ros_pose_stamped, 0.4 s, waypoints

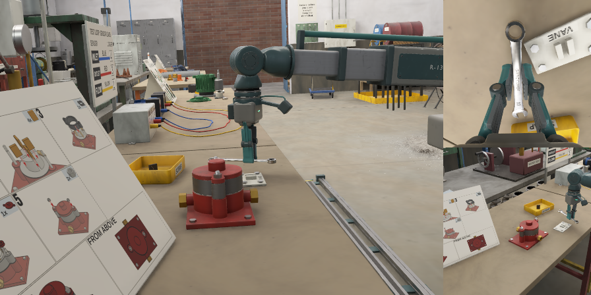R 696 90 44, 1 0 -100, 42 91 1, 12. Base. Camera 829 1253 302, -5 -98 -20, -100 7 -5
pose: {position: {x: 0.6963, y: 0.0901, z: 0.0438}, orientation: {x: 0.215, y: 0.977, z: 0.002, w: 0.004}}
gripper: {position: 0.0125}
base: {forward: 0.0000, left: 0.0000, turn_left: 0.000}

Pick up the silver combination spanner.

pose: {position: {x: 0.7375, y: 0.1198, z: 0.0804}, orientation: {x: -0.130, y: 0.990, z: 0.002, w: 0.063}}
gripper: {position: 0.0000}
base: {forward: 0.0000, left: -0.0001, turn_left: 0.000}
